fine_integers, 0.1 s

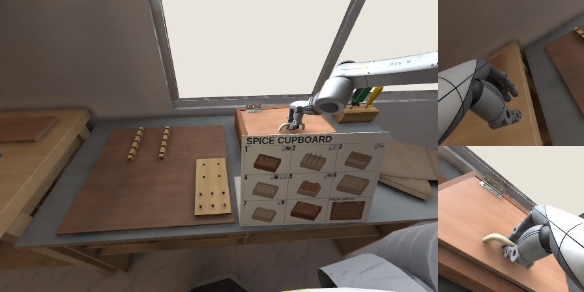R 598 -429 132, 2 0 -100, 99 -13 2, 0, tips 18 47 132, 25 55 136, 6 45 130, -11 49 130. L 566 531 223, 0 0 -100, -100 -8 0, 24, tips 15 -30 134, 26 -70 135, 6 -70 136, -11 -44 71. Base. Head -13 46. Camera 131 -17 586, 68 -16 -72, -23 -97 0
59829,-42949,13179,23546,20566,291,0,1815,4721,13235,2495,5484,13594,582,4475,13032,-1096,4867,13034,56571,53114,22262,-23126,21252,43,2425,1519,-2992,13383,2607,-7041,13550,645,-7034,13558,-1061,-4368,7123,0,0,0,-2281,8021

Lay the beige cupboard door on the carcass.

59523,-42860,12359,23637,20680,-33,0,1915,6321,12635,2095,3984,12994,640,4871,13275,-1094,4837,13020,56621,53109,22233,-23133,21259,49,2416,1487,-3006,13380,2609,-7038,13551,643,-7031,13561,-1059,-4368,7133,-5,5,2,-2274,8022
